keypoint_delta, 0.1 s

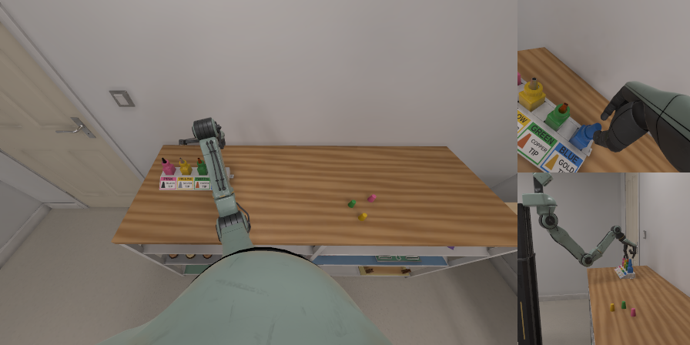R -206 583 599, 0 100 0, -8 0 100, 13, tips 20 33 149, 20 80 150, 8 52 89, -13 48 80. Base. Head 5 50. Camera 758, 0 77 64, 100 0 0

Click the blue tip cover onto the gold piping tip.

R500500500500500505501500496t500503500i501496500m500500500r500500500 B500500500 E501500
